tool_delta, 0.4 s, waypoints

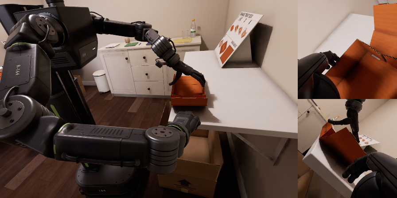R 81 335 334, 36 86 37, 36 -50 79, 42, tips 13 12 105, 20 66 105, 5 66 106, -8 34 56, -18 33 50. L 128 304 564, 4 100 -2, -93 4 37, 81, tips 13 31 88, 18 -110 89, 3 -110 91, -11 -111 87, -26 -105 70. Base. Camera 1169, -7 52 85, 99 13 0

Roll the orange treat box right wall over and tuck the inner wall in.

R533565516503496506500t500500500i500500500m500500500r500500500l501500499 L500502506496500500500t501499501i500501501m501512507r500500500l500500500 B500500500
